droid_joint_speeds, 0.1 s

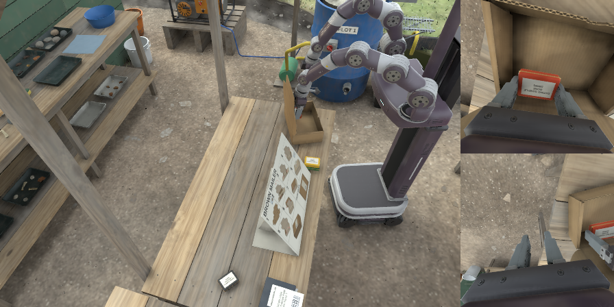R joints 5 19 31 98 2 20 -7, 475 -221 137, 21 0 -98, -1 100 0, 30. L joints -27 55 10 71 -9 35 37, 543 -36 72, 16 2 -99, -6 100 1, 71. Torso joints 781. Base. Camera 800 1260 1288, 6 -65 -76, -100 0 -8

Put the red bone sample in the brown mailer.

[0.00, 0.00, 0.00, 0.00, 0.00, 0.00, 0.00, 0.68, 0.00, 0.38, 0.02, -0.28, -0.03, -0.12, 0.03, 0.33, 0.000, 0.000, 0.000, 0.00]
